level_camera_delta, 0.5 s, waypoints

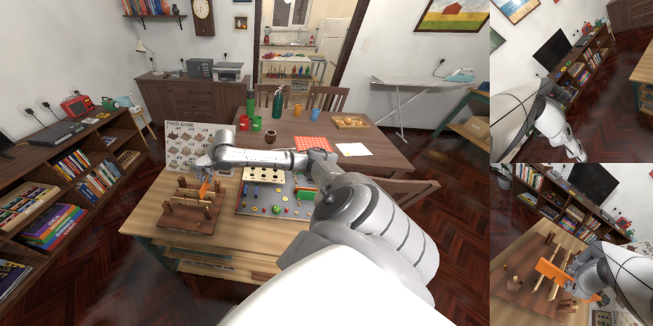R -167 548 487, 6 100 -2, -97 6 24, 2, tips 17 41 134, 26 59 135, 6 59 135, -11 41 66. L -511 227 -141, 0 100 0, 84 -1 -55, 104, tips 9 10 133, 25 -112 135, 6 -113 135, -11 -113 131. Base. Head -42 42. Camera 719, 0 67 74, 100 0 0

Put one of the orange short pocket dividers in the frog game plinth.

R453539489501488502499t501512496i498493497m500494497r500501499 L500500500500500500500
